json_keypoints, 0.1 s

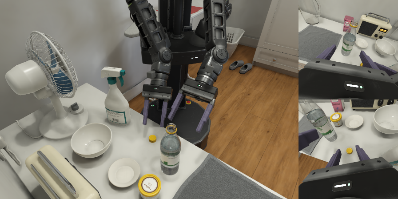R 619 -211 870, 67 -21 -71, -30 -95 0, 56. L 702 -113 948, 66 -54 -53, -63 -77 0, 92. Camera 1159 -246 1437, -77 3 -64, 8 100 -4
{"right": {"points": [538.2, -185.4, 955.6, 630.4, -174.7, 870.5, 607.2, -247.5, 870.5]}, "left": {"points": [623.7, -48.1, 1011.4, 667.0, -156.2, 948.3, 738.0, -69.5, 948.0]}}

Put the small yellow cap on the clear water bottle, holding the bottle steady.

{"right": {"points": [542.2, -187.0, 944.4, 632.6, -182.0, 859.3, 612.9, -243.4, 859.3]}, "left": {"points": [636.4, -58.0, 995.0, 682.9, -162.2, 931.8, 747.5, -83.2, 931.6]}}
